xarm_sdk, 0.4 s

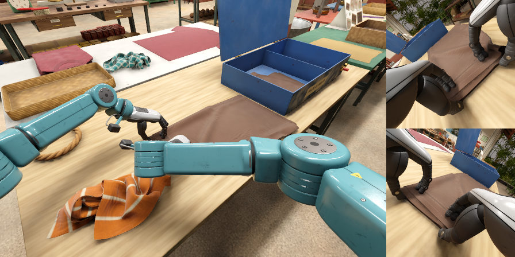R 563 57 19, 25 15 -96, 77 -62 11, 30, tips 15 24 125, 21 68 125, 5 69 125. L 654 129 18, -4 -13 -99, -52 85 -9, 34, tips 15 -22 125, 21 -70 126, 4 -71 125. Base. Head 0 42. Camera 188 0 481, 74 0 -67, 0 -100 0
right.set_servo_cartesian([563.4, 56.7, 18.5, 173.5, -15.9, 52.9])
right.set_gripper_position(266)
right.move_thumb(15.2, 23.9, 124.6)
right.move_index(21.0, 68.4, 125.2)
right.move_middle(4.5, 69.4, 124.5)
left.set_servo_cartesian([653.5, 128.9, 18.0, -174.9, -6.0, -149.1])
left.set_gripper_position(298)
left.move_thumb(15.4, -21.9, 124.6)
left.move_index(21.2, -70.0, 125.7)
left.move_middle(4.1, -71.1, 124.9)
base.move(0.0, 0.0, 0.0)
head.move(0.0, 42.1)

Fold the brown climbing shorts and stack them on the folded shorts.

right.set_servo_cartesian([568.5, 53.2, 15.7, 172.8, -15.8, 53.1])
right.set_gripper_position(147)
right.move_thumb(15.3, 31.6, 124.6)
right.move_index(21.0, 61.0, 125.2)
right.move_middle(4.2, 62.9, 125.7)
left.set_servo_cartesian([656.7, 124.7, 14.9, -174.2, -5.8, -149.1])
left.set_gripper_position(171)
left.move_thumb(15.5, -29.1, 124.7)
left.move_index(21.2, -60.1, 125.9)
left.move_middle(4.1, -64.7, 125.9)
base.move(0.0, -0.1, 0.0)
head.move(0.0, 42.3)
